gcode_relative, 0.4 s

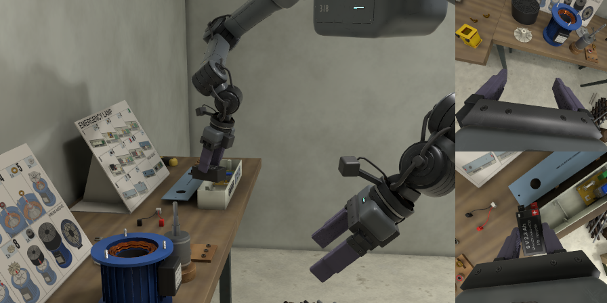R 294 -334 948, 18 -29 -94, -86 -50 -1, 46. L 465 464 1012, 54 -48 -69, -58 -81 11, 94. Base. Camera 974 1170 1383, -43 -87 -23, -90 44 -2

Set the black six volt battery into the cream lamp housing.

T1 G91 G1 X-18.5 Y-20.7 Z0.1 A-0.3 B-0.2 C-29.0 S35.6
